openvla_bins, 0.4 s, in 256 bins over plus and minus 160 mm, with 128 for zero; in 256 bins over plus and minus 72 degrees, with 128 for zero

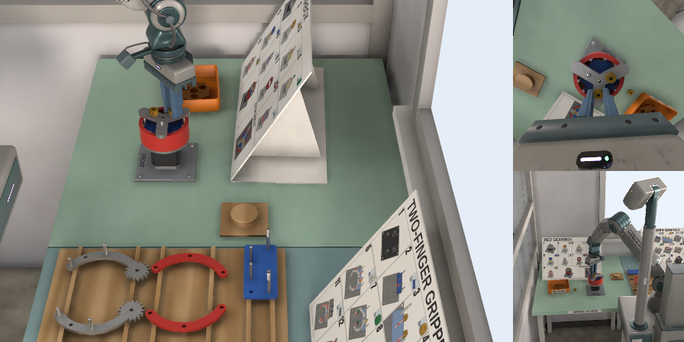R -163 -123 1674, 1 76 65, -62 -50 60, 17. Base. Camera 1104, 0 -77 -64

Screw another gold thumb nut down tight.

128 129 128 128 145 143 22 128 128 128
